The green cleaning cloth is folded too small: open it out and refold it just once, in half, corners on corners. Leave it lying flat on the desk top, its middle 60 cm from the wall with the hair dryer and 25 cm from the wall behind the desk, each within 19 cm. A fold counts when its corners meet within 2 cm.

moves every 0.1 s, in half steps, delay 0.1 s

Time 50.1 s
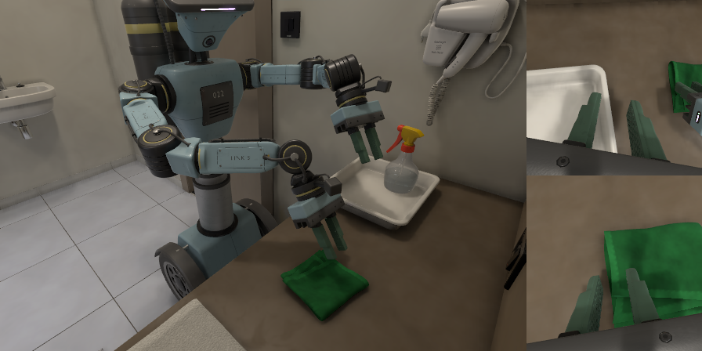C530 R536612359539581456425500433026e442570399 L561578397527579445411500455030e543549500

R500508506
R499508504500500500497
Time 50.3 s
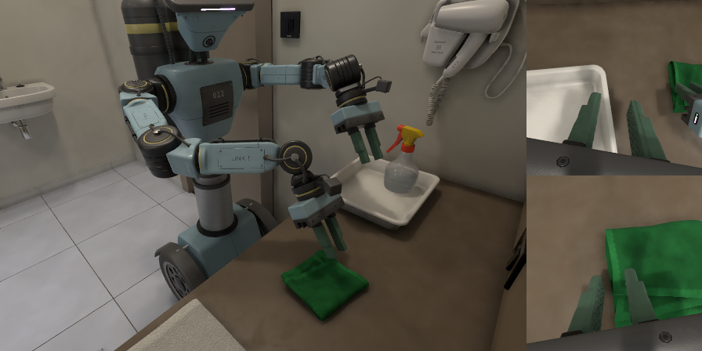C530 R536613360539581456425500434024e442570399 L561578397528579445411500455030e543549500

R499508507
R500508506
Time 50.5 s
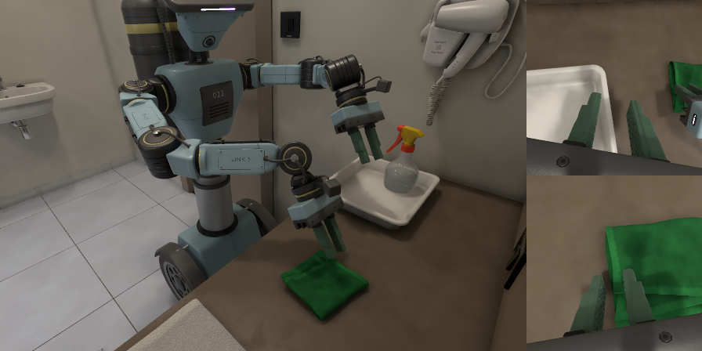C530 R536613360539581456425500434021e441570399 L561578397527579445411500455030e543549500

R500510503
R500512500
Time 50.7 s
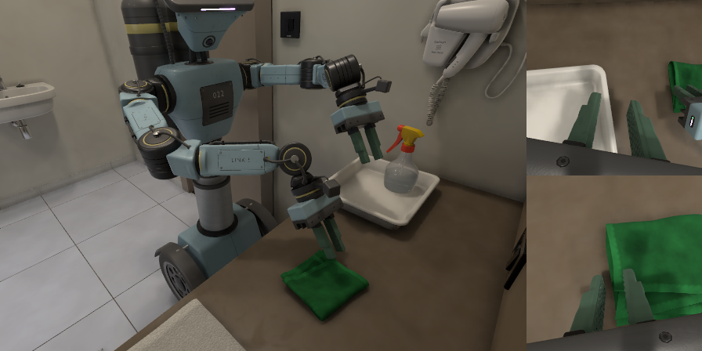C530 R536614361539581456425500434021e441571399 L561578397528579445411500455030e543549500

R500514500
R500512500
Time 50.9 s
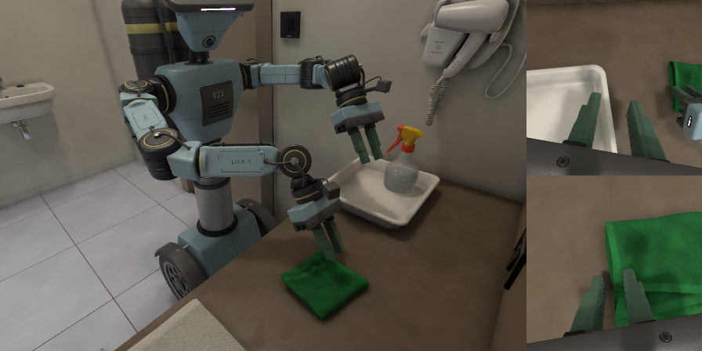C530 R536616361539581456425500434021e441572399 L561578397527579445411500455030e543549500

R500512500
R500510500
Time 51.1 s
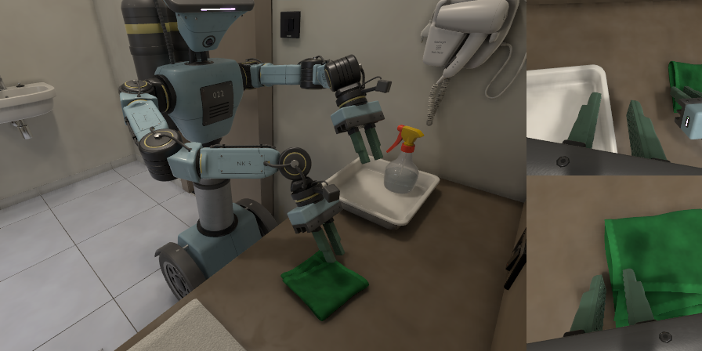C530 R536617361539581456425500433021e441572399 L561578397527579445411500455030e543549500

R500512500
R500512500
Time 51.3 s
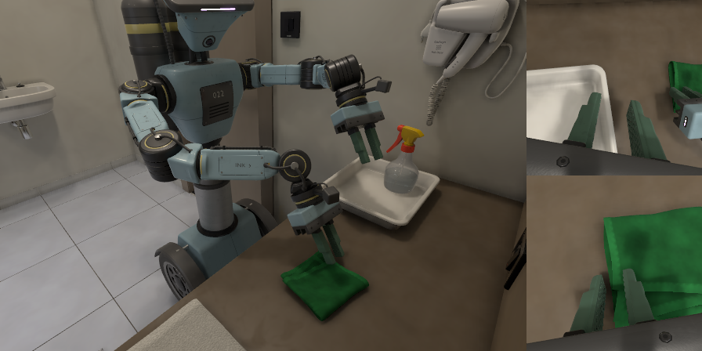C530 R536618361539581456425500433021e441573399 L561578397528579445411500455030e543549500

R500512500
R500512500
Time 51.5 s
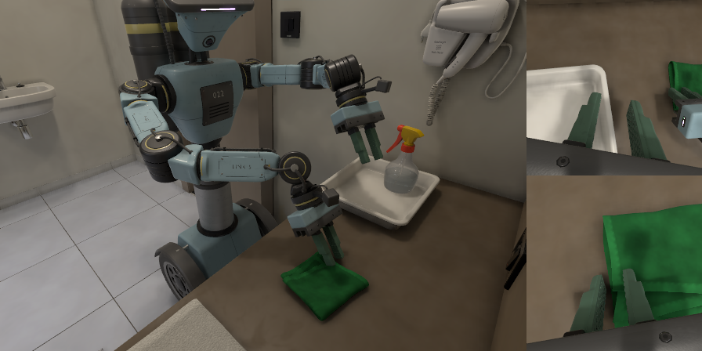C530 R536619361539581456425500434021e441573400 L561578397528579445411500455030e543549500

R500500500
hold
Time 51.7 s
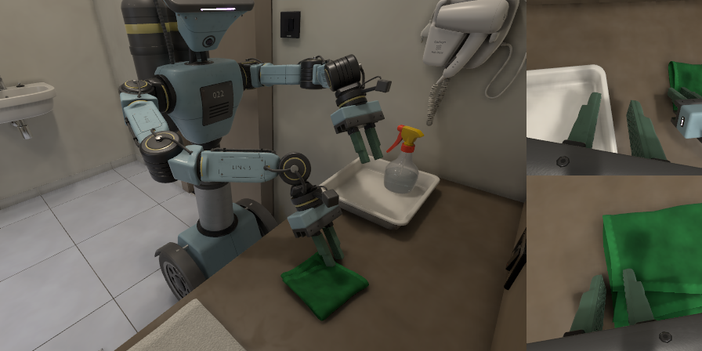C530 R536619361539581456425500434021e441574400 L561578397528579445411500455030e543549500

hold
hold
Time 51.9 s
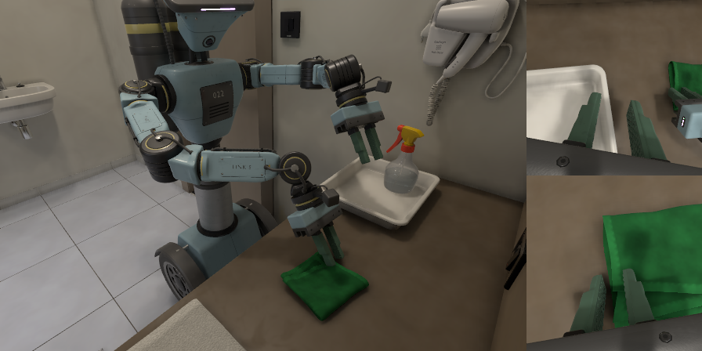C530 R536619361539581456425500434021e441573400 L561578397528579445411500455030e543549500

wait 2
R500498500
R500498500500500500497
R500498500
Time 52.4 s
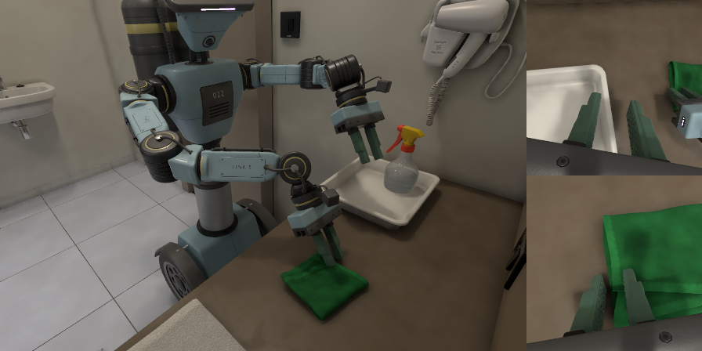C530 R536619361539581456425500434021e441573400 L561578397528579445411500455030e543549500

hold
R500500500500500500497
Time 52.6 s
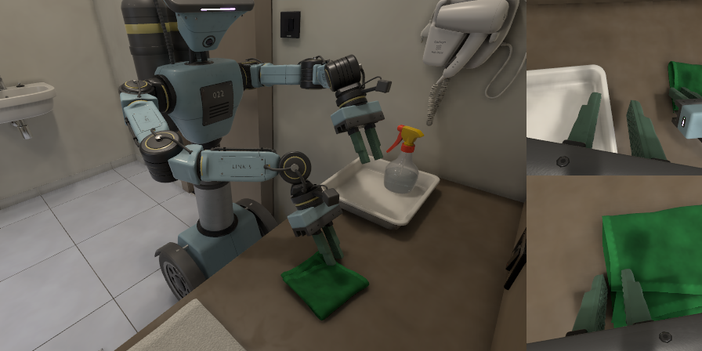C530 R536619361539581456425500434018e441573400 L561578397528579445411500455030e543549500

hold
R500500500500500500497
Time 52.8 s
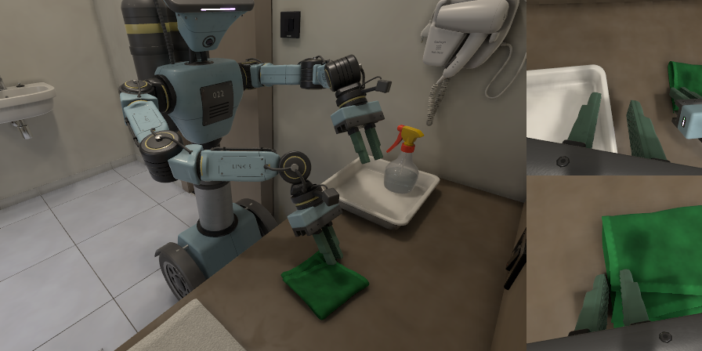C530 R536619361539581456425500434015e441573400 L561578397528579445411500455030e543549500

hold
R500500500500500500497
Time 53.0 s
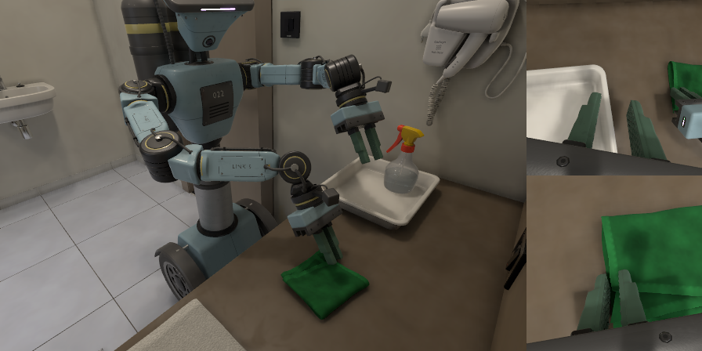C530 R536619361539581456425500434012e441573400 L561578397528579445411500455030e543549500

hold
R500500500500500500497
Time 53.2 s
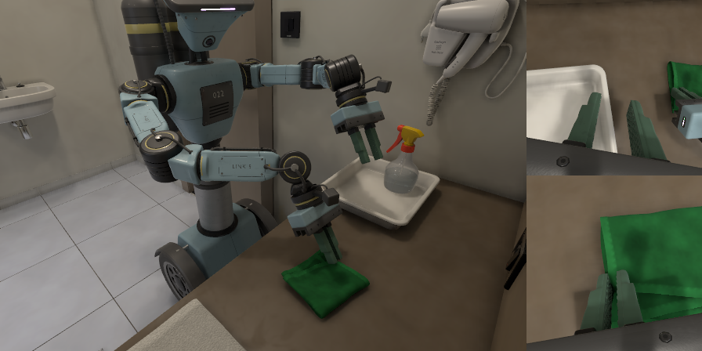C530 R536619361539581456425500434008e441573400 L561578397528579445411500455030e543549500

hold
hold
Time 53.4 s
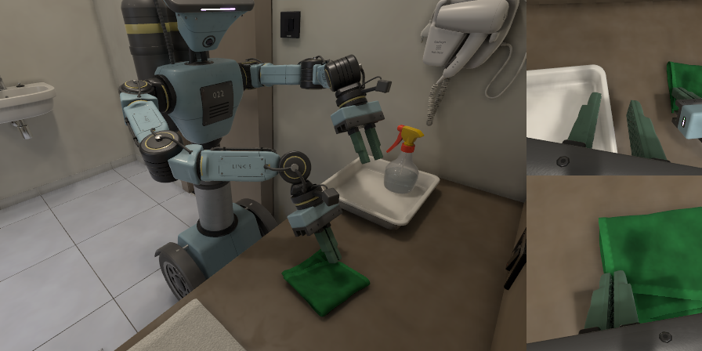C530 R536619361539581456425500434003e441573400 L561578397528579445411500455030e543549500

hold
hold
R501500498
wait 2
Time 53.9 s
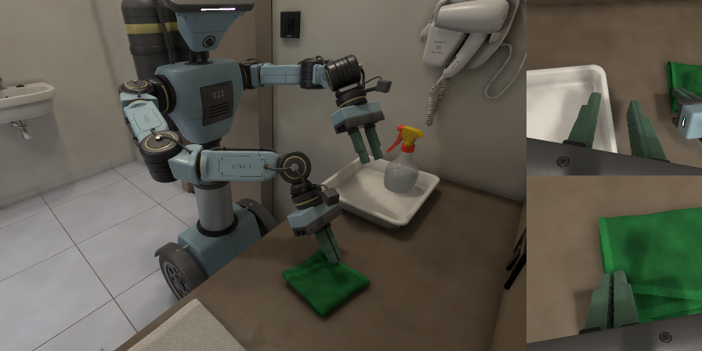C530 R536619361539581456425500434003e441573400 L561578397528579445411500455030e543549500

hold
R502500510
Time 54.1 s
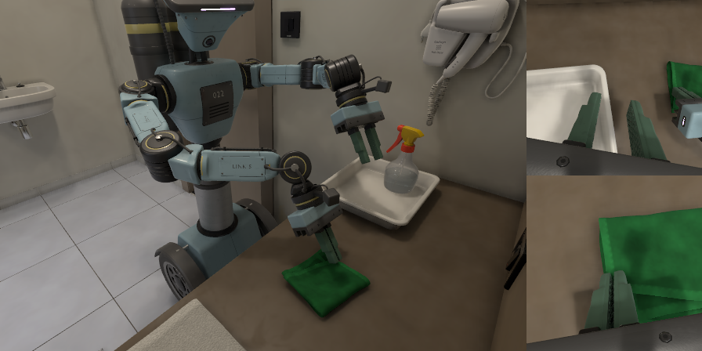C530 R536619361539581456425500434003e442573400 L561578397528579445411500455030e543549500

R507498522
R513498534
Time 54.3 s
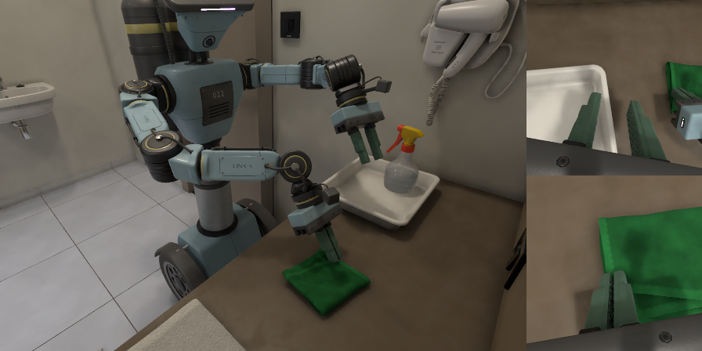C530 R537619362539581456425500434003e442573400 L561578397528579445411500455030e543549500

R515498541
R516498546500502500500
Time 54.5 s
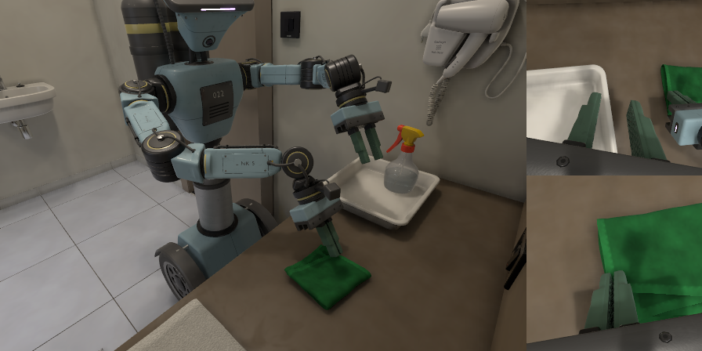C530 R538618366539581456425500434003e442573400 L561578397528579445411500455030e543549500

R516498546500506500500
R516498548500506500500
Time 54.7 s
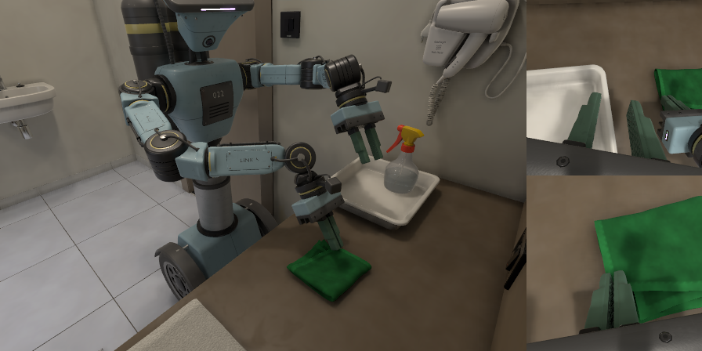C530 R540618371538581456425500434003e443574401 L561578397528579445411500455030e543549500

R515500544500504500500
R513500534500504500500
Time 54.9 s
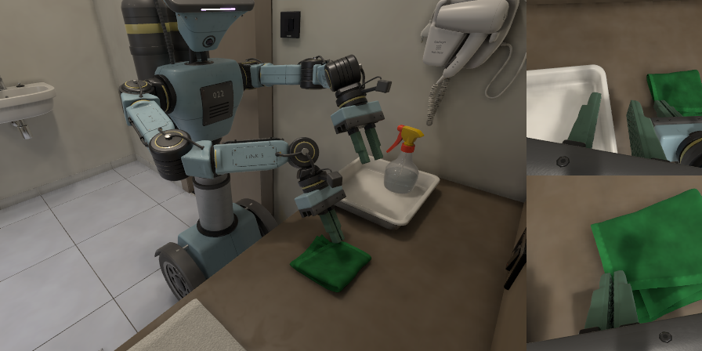C530 R541618376538581455423500436003e445574402 L561578397528579445411500455030e543549500

R507500519
R504500511
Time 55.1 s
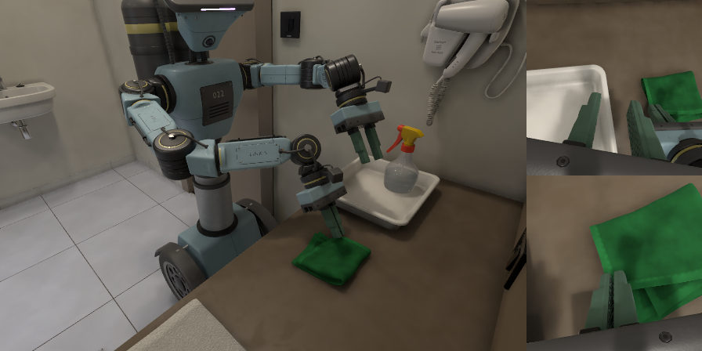C530 R543618380537581454422500437003e447574403 L561578397528579445411500455030e543549500

R500500503
hold
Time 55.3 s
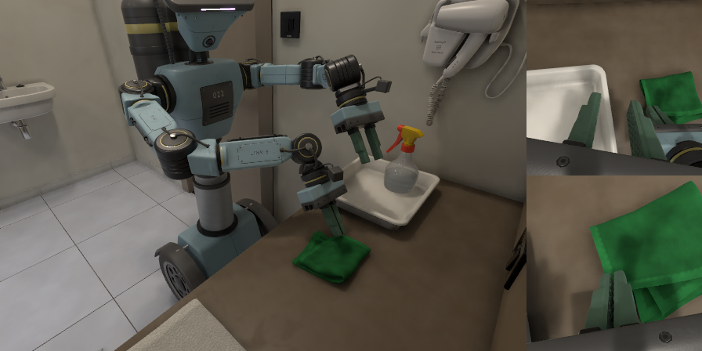C530 R543618380537581454422500437003e448574404 L561578397528579445411500455030e543549500

hold
R496484489 L488512495
R493466478498498499500 L474526491498500499500
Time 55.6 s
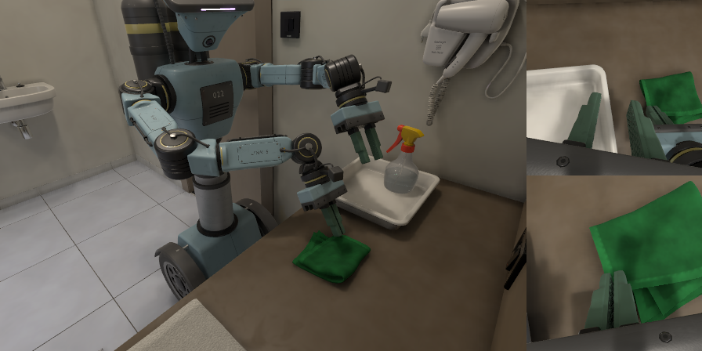C530 R543618380537581454422500437003e448574404 L561578397528579445411500455030e543549500

R487448463498494499500 L458544485
R485440453500494500500 L446556480496500499500
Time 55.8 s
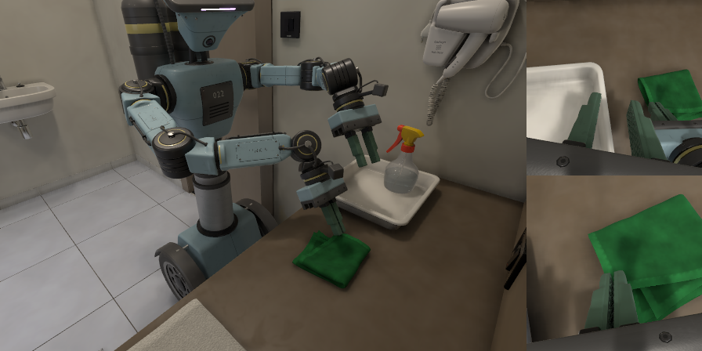C530 R542614378537581454422500437003e447572403 L559581396528579445411500455030e542551500

R484444444500494500500 L440564475
R483458443498494499500 L440564472497500497500
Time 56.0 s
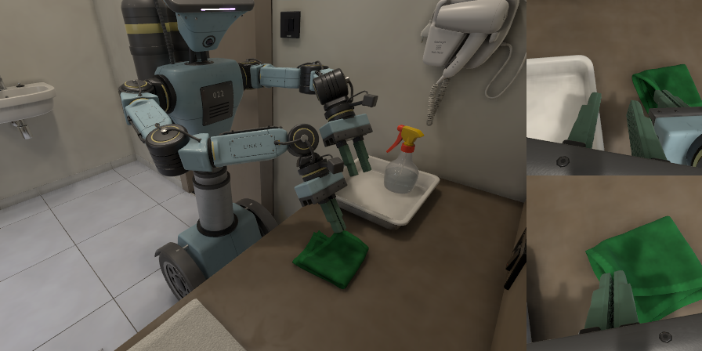C530 R540608373539580455424500435003e445569401 L553586394528578444411500455030e542554499

R483478443498494499500 L444562470498498499500
R484492442498494499500 L444564467497496500500
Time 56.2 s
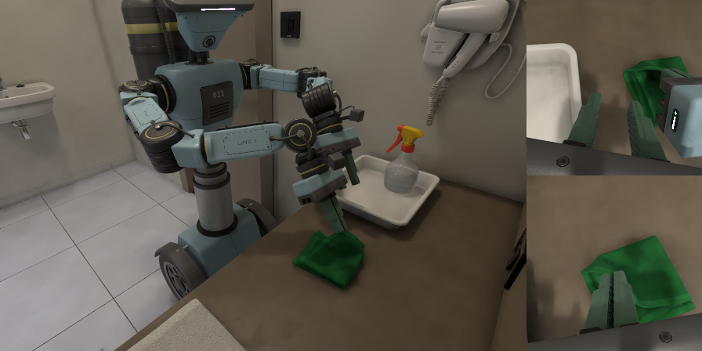C530 R539603367540580455426500433003e443567399 L547593391529577443411500455030e539557496

R485502440498496499500 L445562466498494499500
R487506441 L446560464500494500500
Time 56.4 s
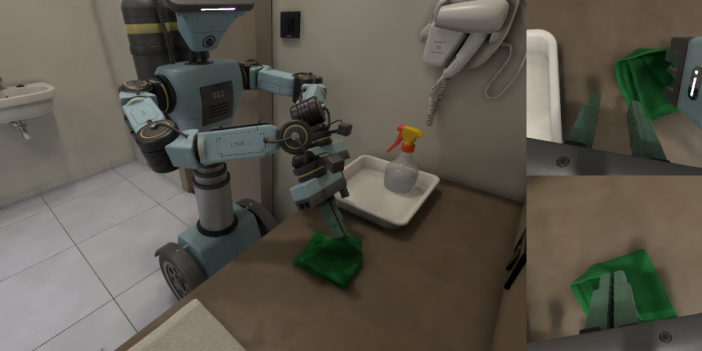C530 R537602361541580456427500431003e441566398 L541600388530577443411500454030e535561493

R489510448498498499500 L452554467500494500500
R492514457498496499500 L462544473
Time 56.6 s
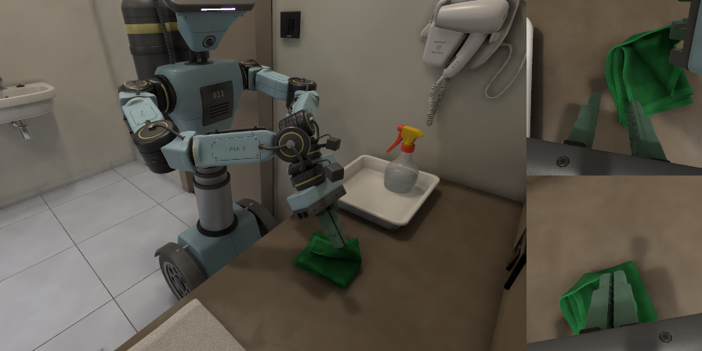C530 R536603354542579456428500431003e441566398 L535607384531577444413500452030e529564489

R495514466 L473532479500496500500
R497510476 L482522484
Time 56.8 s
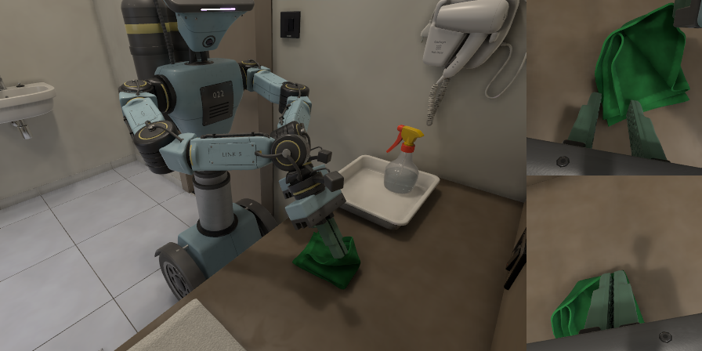C530 R535604349543579456429500430003e441567398 L531612381532577444413500450030e523567485

R499506489 L489514491
hold
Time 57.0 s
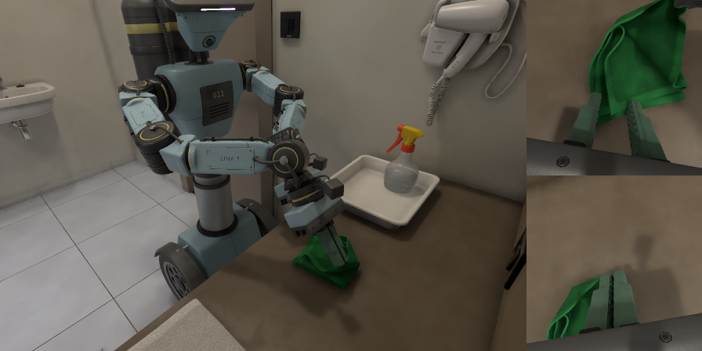C530 R534605346543579456429500430003e442567399 L529615379533577445414500449030e518568483

hold
hold
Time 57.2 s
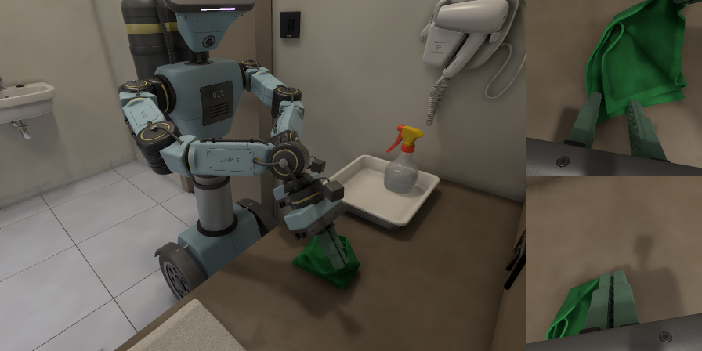C530 R534606346543579456429500430003e442567399 L528615378533577445414500449030e517568483

L501500498500500500497
L503502497500500500496
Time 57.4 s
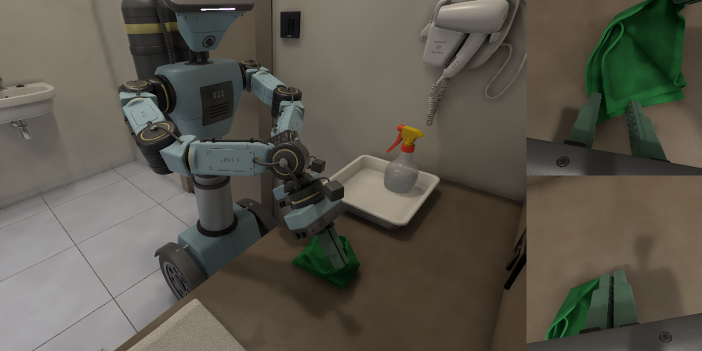C530 R534606346543579456429500430003e442567399 L528615378533577445414500449030e517568483

L502504494
L501506493500500500497
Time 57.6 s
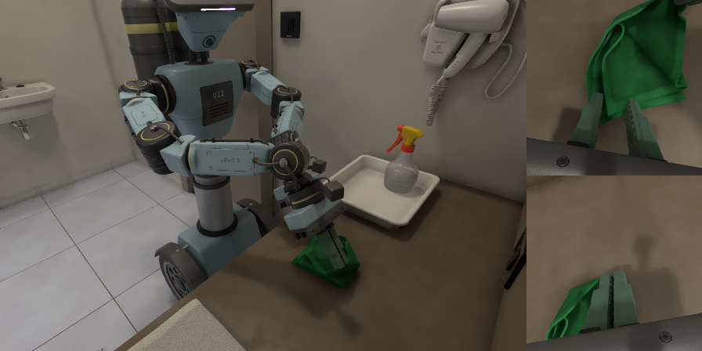C530 R534606346543579456429500430003e442567399 L529616378533577445414500449026e517568483

L501506493
L502504494500500500497
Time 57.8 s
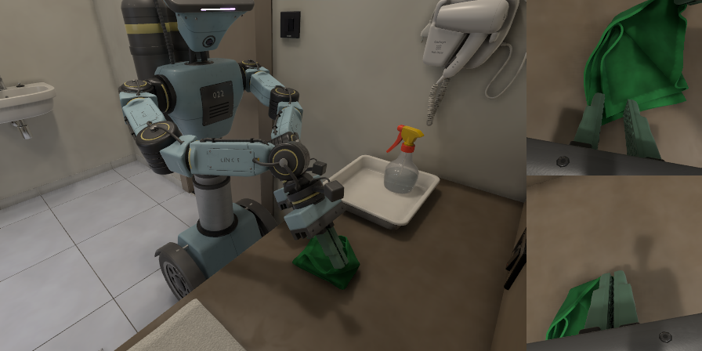C530 R534606346543579456429500430003e442567399 L529616377533577445414500449023e515568482

L501506496
L501510498
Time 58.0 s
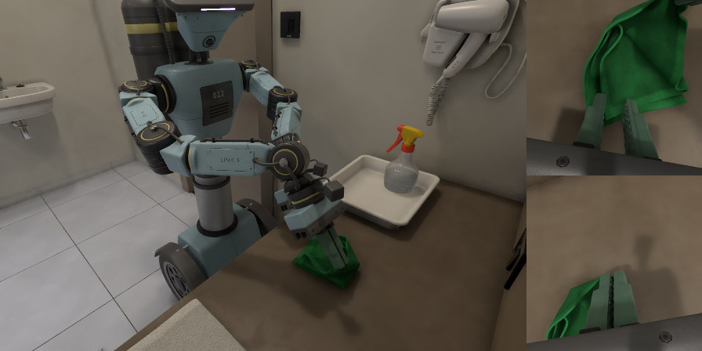C530 R534606346543579456429500430003e442567399 L529617377533577445414500449020e514569481

L501512498
L501512498
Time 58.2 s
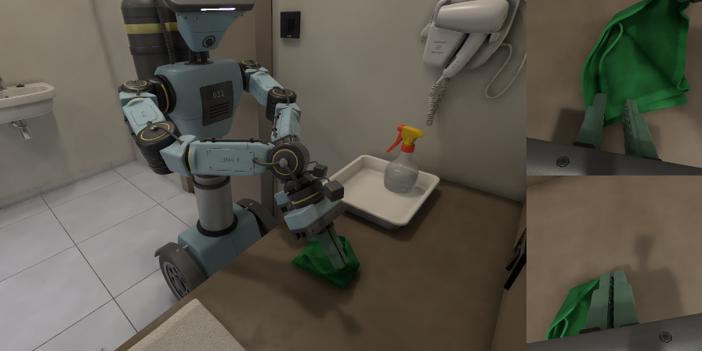C530 R534606346543579456429500430003e442567399 L529618377533577445414500449020e513569481

L500512500
L500500500
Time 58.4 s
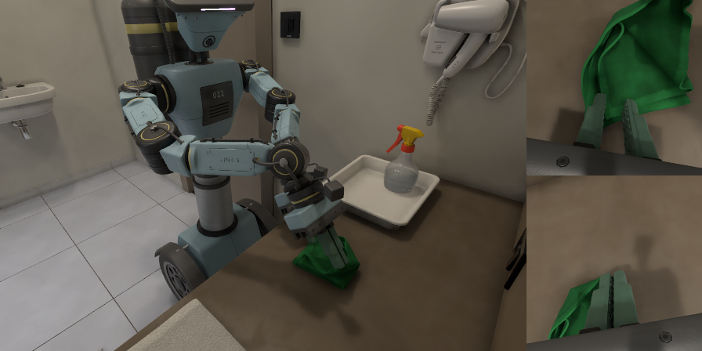C530 R534606346543579456429500430003e442567399 L529619376533577445414500449020e512570481

hold
hold
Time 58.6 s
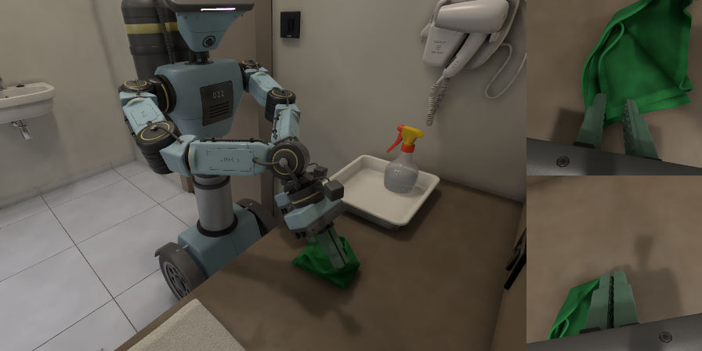C530 R534606346543579456429500430003e442567399 L529619376533577445414500449020e512570481

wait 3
L500498500
L500498500500500500497
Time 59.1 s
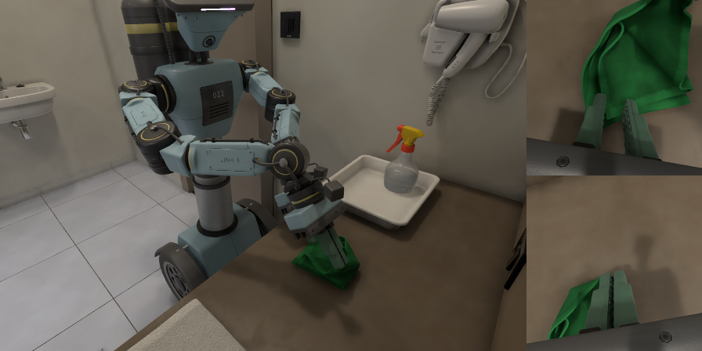C530 R534606346543579456429500430003e442567399 L529619376533577445414500449020e512570481

hold
L500500500500500500497
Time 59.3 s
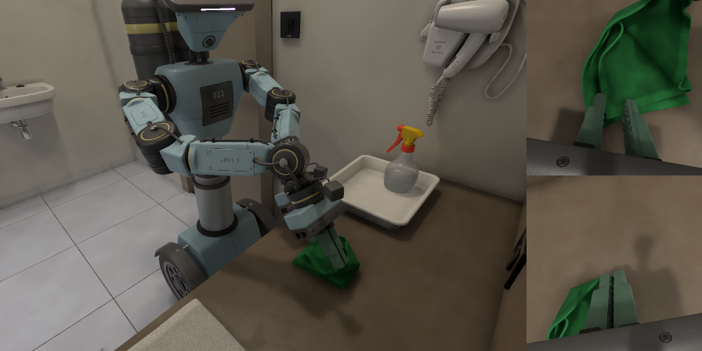C530 R534606346543579456429500430003e442567399 L529618376533577445414500449018e512570481

hold
L500500500500500500497
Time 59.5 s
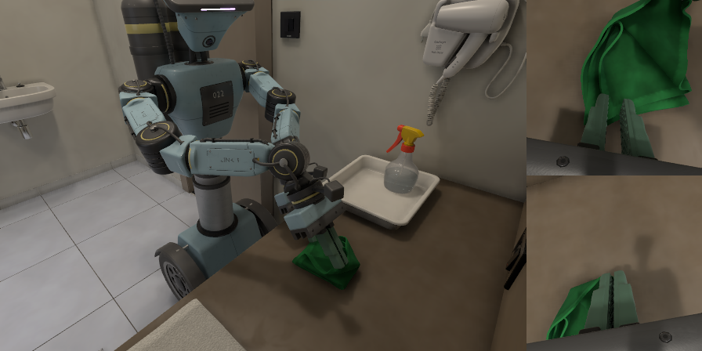C530 R534606346543579456429500430003e442567399 L529618376533577445414500449015e512570481

hold
L500500500500500500497
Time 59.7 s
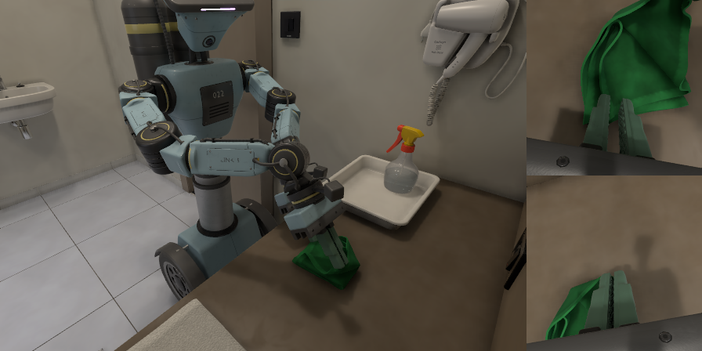C530 R534606346543579456429500430003e442567399 L529618376533577445414500449012e512570481

hold
L500500500500500500497
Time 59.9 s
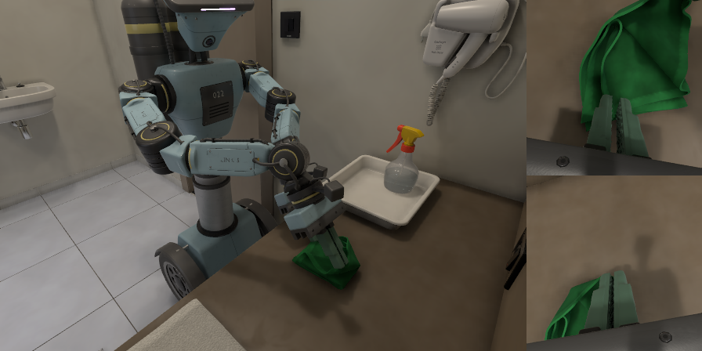C530 R534606346543579456429500430003e442567399 L529618376533577445414500449007e512570481

hold
hold
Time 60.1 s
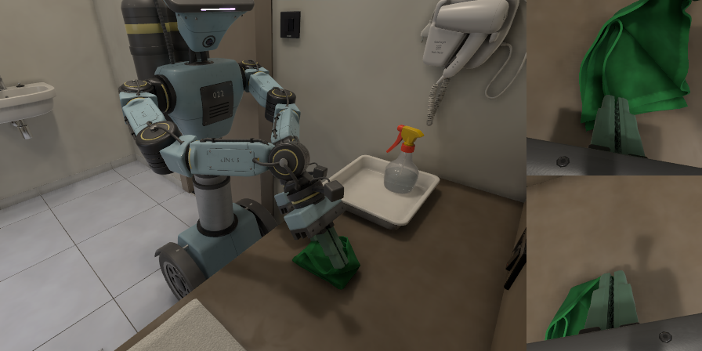C530 R534606346543579456429500430003e442567399 L529618376533577445414500449002e512570481

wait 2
L501500498
hold
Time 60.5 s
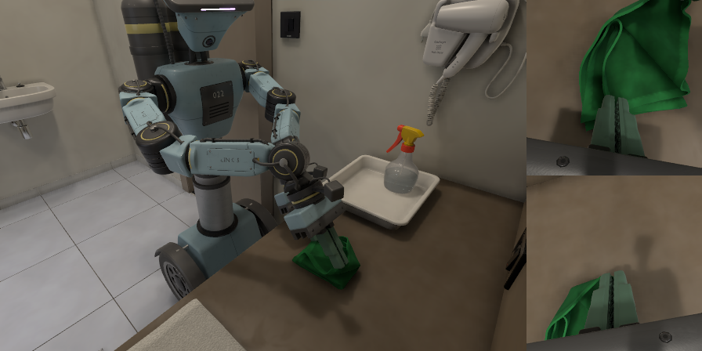C530 R534606346543579456429500430003e442567399 L529618376533577445414500449002e512570481

L500500500
hold
